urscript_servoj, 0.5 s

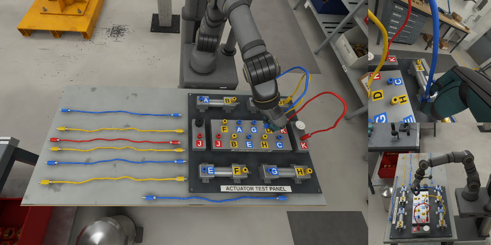R joints 8 15 19 84 24 55 -32, 517 159 1003, -13 15 -98, 81 59 -2, 2, tips 13 28 105, 14 48 106, 6 38 53. Torso joints 429. Base. Camera 754 -136 1482, -44 5 -89, 0 100 5
servoj([0.1344, 0.2536, 0.3331, 1.4680, 0.4132, 0.9641, -0.5526])
rq_move(248)
set_thumb([0.013, 0.028, 0.105])
set_index([0.014, 0.048, 0.106])
set_middle([0.006, 0.038, 0.053])
set_torso([0.429])
set_base([0.000, 0.000, 0.0000])

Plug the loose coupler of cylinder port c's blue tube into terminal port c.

servoj([0.0513, 0.6574, 0.4550, 1.2039, 0.5611, 1.1094, -0.6706])
rq_move(255)
set_thumb([0.017, 0.056, 0.092])
set_index([0.018, 0.022, 0.092])
